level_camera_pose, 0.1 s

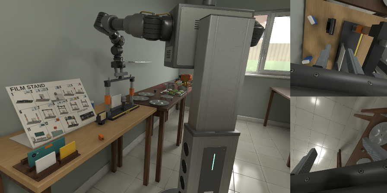R 474 47 1369, 0 100 0, -99 0 -13, 110. L -206 154 1334, 7 99 13, 90 -1 -44, 38. Camera 417, 1 23 97, 100 -4 0
R618512592500600500401500487110 L448539584507599513590499456038

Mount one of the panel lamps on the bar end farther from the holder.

L447551589509598519590500456038
